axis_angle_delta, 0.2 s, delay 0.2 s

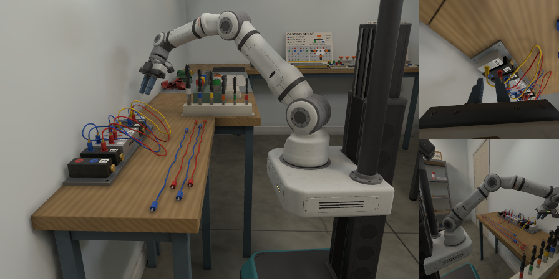R 635 -348 152, 36 42 -83, -79 61 -4, 23. Base. Camera 397 1028 411, -2 -94 -33, -100 3 -2

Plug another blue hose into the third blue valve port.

position: -6.7 3.9 3.8; rotation: -0.88 0.38 0.28 27.3
base: 0.0 0.0 0.0
